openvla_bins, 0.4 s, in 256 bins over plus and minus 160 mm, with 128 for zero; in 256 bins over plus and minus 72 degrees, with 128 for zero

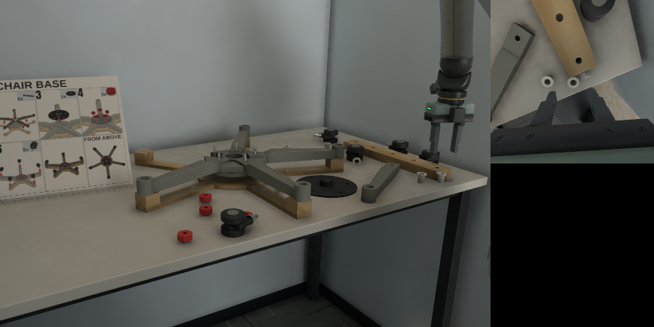R 522 -40 1246, -1 95 30, 98 -5 18, 49. Camera 427, 1 -95 -30

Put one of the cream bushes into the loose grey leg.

128 166 140 128 128 128 113
